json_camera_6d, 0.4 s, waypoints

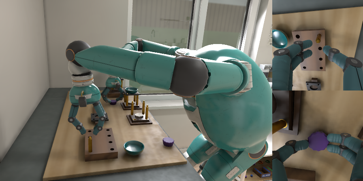R -131 65 1122, -5 96 27, -87 9 -48, 33, tips 0 -25 129, 12 25 130, -12 25 130. L -147 121 615, 5 95 29, -99 8 -10, 21, tips 0 20 146, 12 -19 147, -12 -19 147. Base. Camera 407, 5 -96 -28
{"right": {"position": [-0.131, 0.065, 1.122], "rotation": [0.484, 0.262, -0.835, -0.874, 0.092, -0.477], "gripper": 0.033, "thumb": [0.000, -0.025, 0.129], "index": [0.012, 0.025, 0.130], "middle": [-0.012, 0.025, 0.130]}, "left": {"position": [-0.147, 0.121, 0.615], "rotation": [0.117, 0.287, -0.951, -0.992, 0.080, -0.098], "gripper": 0.021, "thumb": [0.000, 0.020, 0.146], "index": [0.012, -0.019, 0.147], "middle": [-0.012, -0.019, 0.147]}, "base": [0.000, 0.000, 0.000]}

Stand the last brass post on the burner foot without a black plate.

{"right": {"position": [-0.124, 0.035, 1.112], "rotation": [0.483, 0.262, -0.835, -0.874, 0.093, -0.477], "gripper": 0.019, "thumb": [0.000, -0.023, 0.128], "index": [0.012, 0.023, 0.129], "middle": [-0.012, 0.023, 0.129]}, "left": {"position": [-0.147, 0.121, 0.615], "rotation": [0.117, 0.287, -0.951, -0.992, 0.081, -0.097], "gripper": 0.021, "thumb": [0.000, 0.020, 0.146], "index": [0.012, -0.019, 0.147], "middle": [-0.012, -0.019, 0.147]}, "base": [0.000, 0.000, 0.000]}
